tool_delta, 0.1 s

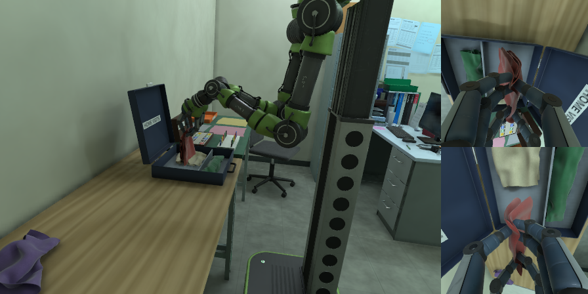R -122 321 1248, -28 96 -5, 95 27 -16, 0, tips 0 -12 145, 12 5 145, -12 4 147. L -137 322 1164, -25 96 14, -95 -27 15, 0, tips 0 5 143, 12 -11 142, -12 -5 148. Base. Camera 1356, 1 31 95, 100 -5 0

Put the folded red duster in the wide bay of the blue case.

R501503503499500500500t500530482i500481490m500473484 L500498503501500500500t500474484i500508497m500528484 B500500500
